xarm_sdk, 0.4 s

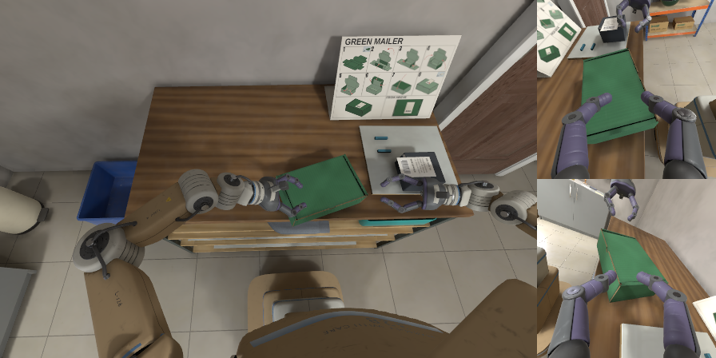R 417 -229 136, 21 94 -27, 92 -10 37, 28, tips 0 -22 146, 0 23 146. L 414 34 158, 12 -82 -56, -99 -8 -11, 42, tips 0 29 146, 0 -29 147. Base. Camera 168 145 810, 42 -3 -91, -6 -100 0
right.set_servo_cartesian([417.4, -228.8, 135.6, 126.2, -62.4, 134.4])
right.set_gripper_position(192)
right.move_thumb(0.0, -22.4, 145.9)
right.move_index(0.0, 22.6, 146.5)
left.set_servo_cartesian([414.1, 34.3, 157.7, -168.8, -55.0, -94.8])
left.set_gripper_position(282)
left.move_thumb(0.0, 29.4, 146.0)
left.move_index(0.0, -29.0, 146.7)
base.move(0.0, 0.0, 0.0)

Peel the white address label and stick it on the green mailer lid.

right.set_servo_cartesian([423.7, -247.0, 131.9, 93.3, -37.4, 156.4])
right.set_gripper_position(136)
right.move_thumb(0.0, -19.8, 146.4)
right.move_index(0.0, 19.4, 146.6)
left.set_servo_cartesian([467.1, 48.0, 168.5, -167.6, -51.2, -84.2])
left.set_gripper_position(225)
left.move_thumb(0.0, 27.7, 146.3)
left.move_index(0.0, -26.8, 146.5)
